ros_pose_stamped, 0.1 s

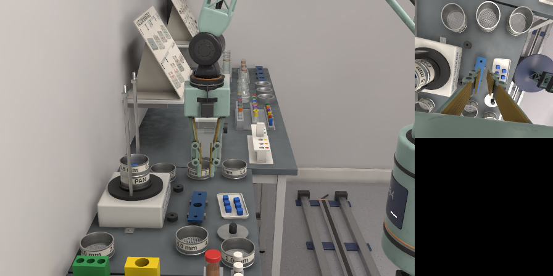R 645 -70 119, 1 0 -100, -100 -8 -1, 21. Camera 594 1161 703, 3 -93 -37, -100 -4 0
pose: {position: {x: 0.6445, y: -0.0699, z: 0.1188}, orientation: {x: -0.734, y: 0.679, z: -0.003, w: 0.005}}
gripper: {position: 0.0210}

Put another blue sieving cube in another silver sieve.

pose: {position: {x: 0.6091, y: -0.0852, z: 0.0888}, orientation: {x: -0.746, y: 0.666, z: 0.000, w: 0.002}}
